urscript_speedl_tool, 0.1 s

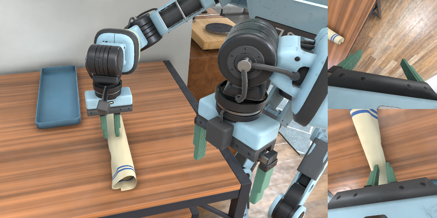R -125 514 664, 0 100 -1, -97 0 -26, 20. L 112 361 369, 0 100 0, 63 0 -78, 110. Base. Camera 572, 2 55 84, 100 -3 0

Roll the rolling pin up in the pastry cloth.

speedl(in_tool([0.003, 0.047, 0.005, 0.00, 0.00, 0.00]), a=5) # right
rq_move(210) # right
speedl(in_tool([0.000, 0.000, 0.000, 0.00, 0.00, 0.00]), a=5) # left
rq_move(0) # left
set_base([0.000, 0.000, 0.00])
